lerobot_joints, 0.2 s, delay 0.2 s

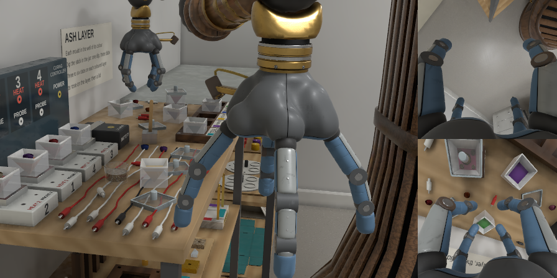R joints 63 74 -108 91 73 -74 -28, 658 -421 105, -1 1 -100, 48 88 0, 69, tips 0 -44 179, 44 0 179, 0 44 179, -44 0 179. L joints -5 51 96 114 -52 -100 -18, 335 653 140, 0 0 -100, 0 -100 0, 195, tips 0 110 179, 110 0 179, 0 -110 179, -110 0 179. Torso joints 481. Camera 407 1224 399, 2 -96 -27, -100 -2 3
{"right_j1.pos": 63.3, "right_j2.pos": 73.5, "right_j3.pos": -107.6, "right_j4.pos": 91.2, "right_j5.pos": 73.1, "right_j6.pos": -73.8, "right_j7.pos": -28.5, "right_grip.pos": 35, "right_thumb_x.pos": 0.0, "right_thumb_y.pos": -44.1, "right_thumb_z.pos": 178.5, "right_index_x.pos": 44.3, "right_index_y.pos": -0.4, "right_index_z.pos": 178.9, "right_middle_x.pos": -0.1, "right_middle_y.pos": 44.1, "right_middle_z.pos": 178.7, "right_ring_x.pos": -44.5, "right_ring_y.pos": -0.1, "right_ring_z.pos": 179.1, "left_j1.pos": -4.9, "left_j2.pos": 50.9, "left_j3.pos": 96.2, "left_j4.pos": 114.3, "left_j5.pos": -51.6, "left_j6.pos": -100.4, "left_j7.pos": -17.9, "left_grip.pos": 100, "left_thumb_x.pos": 0.0, "left_thumb_y.pos": 109.7, "left_thumb_z.pos": 178.9, "left_index_x.pos": 109.8, "left_index_y.pos": 0.0, "left_index_z.pos": 178.8, "left_middle_x.pos": 0.0, "left_middle_y.pos": -109.8, "left_middle_z.pos": 178.8, "left_ring_x.pos": -109.8, "left_ring_y.pos": 0.0, "left_ring_z.pos": 178.8, "t1.pos": 480.8}

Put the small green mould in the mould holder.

{"right_j1.pos": 55.1, "right_j2.pos": 71.0, "right_j3.pos": -104.8, "right_j4.pos": 78.1, "right_j5.pos": 73.7, "right_j6.pos": -72.2, "right_j7.pos": -29.1, "right_grip.pos": 35, "right_thumb_x.pos": 0.0, "right_thumb_y.pos": -44.4, "right_thumb_z.pos": 178.6, "right_index_x.pos": 44.2, "right_index_y.pos": -0.4, "right_index_z.pos": 179.0, "right_middle_x.pos": -0.1, "right_middle_y.pos": 44.4, "right_middle_z.pos": 178.8, "right_ring_x.pos": -44.3, "right_ring_y.pos": -0.1, "right_ring_z.pos": 179.2, "left_j1.pos": -4.9, "left_j2.pos": 50.9, "left_j3.pos": 96.3, "left_j4.pos": 114.3, "left_j5.pos": -51.5, "left_j6.pos": -100.5, "left_j7.pos": -18.0, "left_grip.pos": 100, "left_thumb_x.pos": 0.0, "left_thumb_y.pos": 109.7, "left_thumb_z.pos": 178.9, "left_index_x.pos": 109.8, "left_index_y.pos": 0.0, "left_index_z.pos": 178.8, "left_middle_x.pos": 0.0, "left_middle_y.pos": -109.8, "left_middle_z.pos": 178.8, "left_ring_x.pos": -109.8, "left_ring_y.pos": 0.0, "left_ring_z.pos": 178.8, "t1.pos": 480.9}
